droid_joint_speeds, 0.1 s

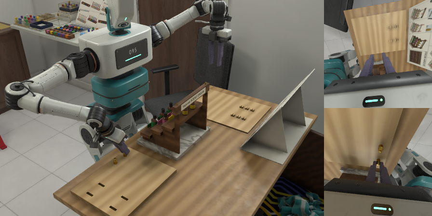R joints 96 83 -111 120 -71 63 -67, 340 -267 45, -3 46 -88, -100 -8 0, 14. L joints 133 55 -110 102 117 -100 141, 415 283 281, 0 0 -100, 100 8 0, 32. Torso joints 344. Base. Camera 1242 -1005 922, -58 64 -51, 75 66 -3

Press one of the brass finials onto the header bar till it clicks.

[0.00, -0.01, 0.00, 0.00, 0.00, 0.00, 0.01, 1.00, 0.00, 0.03, 0.00, 0.01, -0.01, -0.01, -0.02, 0.75, 0.001, 0.000, 0.000, 0.00]
